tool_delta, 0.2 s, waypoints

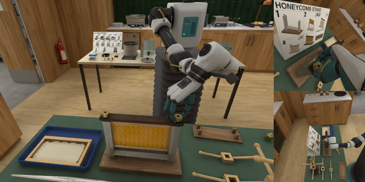R 138 348 421, 1 100 0, -95 1 -30, 23, tips 14 28 124, 24 66 125, 6 66 124, -10 42 56, -22 41 51. Base. Camera 599, -1 50 87, 100 2 0

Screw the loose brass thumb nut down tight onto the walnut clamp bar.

R501500500500500474506t500496500i500503500m500504500r500499500l500500500 B500500500
